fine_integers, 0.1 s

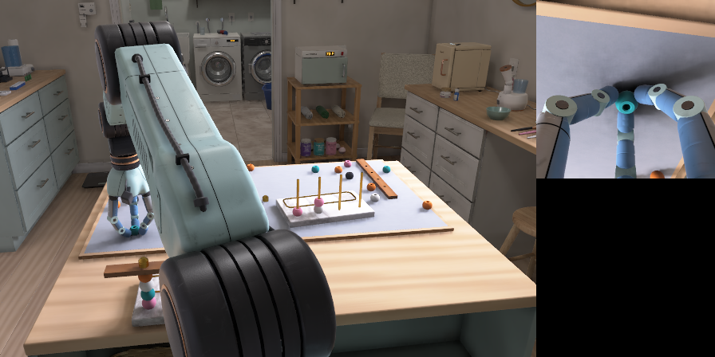R 621 -189 26, 2 -1 -100, 85 53 1, 19, tips 0 -17 147, 16 9 148, -15 9 148. Base. Camera -260 193 516, 69 -61 -38, -67 -74 -1
62104,-18893,2550,15173,27328,48,1913,0,-1701,14745,1588,948,14781,-1482,871,14795,0,0,0

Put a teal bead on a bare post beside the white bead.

62108,-18890,2479,15176,27333,45,338,0,-1214,14430,896,553,14365,-792,476,14377,11,12,1
